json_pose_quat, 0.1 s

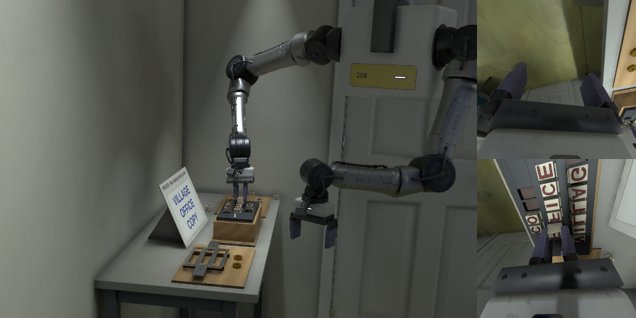R 174 -455 109, 7 13 -99, 51 -86 -7, 19. L 449 -2 138, 0 0 -100, 0 -100 0, 94. Base. Camera 1644 666 612, -78 -60 -19, -62 79 3
{"right": {"position": [0.174, -0.455, 0.109], "rotation": [0.052, -0.963, -0.260, -0.052], "gripper": 0.019}, "left": {"position": [0.449, -0.002, 0.138], "rotation": [0.000, 1.000, 0.000, 0.000], "gripper": 0.094}, "base": [0.000, 0.000, 0.000]}

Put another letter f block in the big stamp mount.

{"right": {"position": [0.174, -0.455, 0.106], "gripper": 0.000}}
